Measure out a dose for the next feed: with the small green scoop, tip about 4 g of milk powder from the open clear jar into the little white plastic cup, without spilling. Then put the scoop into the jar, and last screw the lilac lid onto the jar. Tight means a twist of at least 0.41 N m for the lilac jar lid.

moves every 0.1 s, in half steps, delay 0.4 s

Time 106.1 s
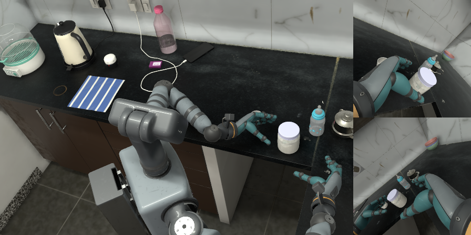C547 R554760418464534587593501538096t515490624i521603625m504604625r488604622l472603603e515723314 L532775472587541472469500405096t515512623i521394624m504394625r487393621l472396602e436743506

L530514489e523534479
L520510491e517524484
L513506494t500498501i500503501m500503500r500503500l500502501e512516488
L505504498t500492501i500508501m500509500r500509500l500506503
Lt500488501i500511501m500512500r500512500l500508504
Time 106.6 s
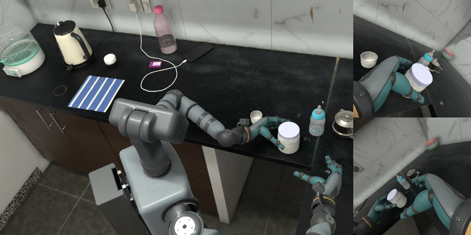C547 R554760418464534587593501538096t515490624i521603625m504604625r488604622l472603603e515723314 L543781469587541471469500405096t515512623i521394624m504394625r487393621l472396602e443753500

L498498501t500486501i500513500m500512500r500512500
Lt500492501i500512500m500512500r500512500l500505502
Lt500502500i500502500m500501500r500505500l500505502
Lt500488500i500508501m500505500r500503500l500505502
Lt501472499i500514500m500508499r500504500l501507502
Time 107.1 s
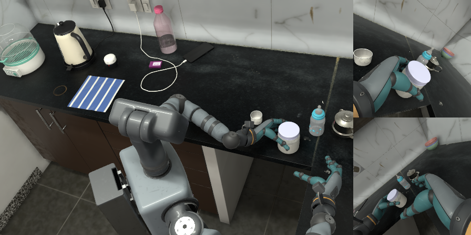C547 R554760418464534587593501538096t515490624i521603625m504604625r488604622l472603603e515723314 L545782468587541471469500405082t515502625i521405625m504405625r488405622l472403606e445755499

Lt502467498i500517499m500511499
Lm500510499
Lt501471497i499517499m500511499l500502500
Li499518499
hold
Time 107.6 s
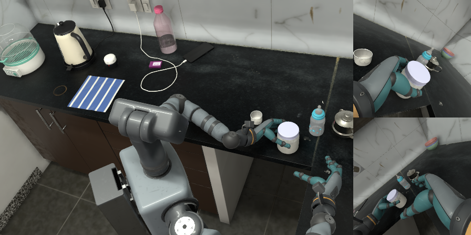C547 R554760418464534587593501538096t515490624i521603625m504604625r488604622l472603603e515723314 L545782468587541472469500405070t515495625i521411626m504409625r487411622l473412609e445755499

hold
L497488499
L497476503e496500502
L497458523499498498500e485500505
L494450546500496500500e476492511
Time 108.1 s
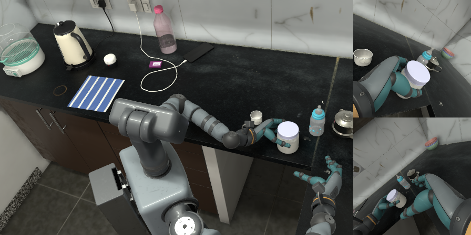C547 R554760418464534587593501538096t515490624i521603625m504604625r488604622l472603603e515723314 L545782468587541472469500405070t516495625i521411625m504410625r487411622l473414609e445755499

L496458565500494500500
L502474574502494499500t501470497m500512499r500504500l500501500
L511486578502492499500
L517492578499492498500
L524496575499492498500
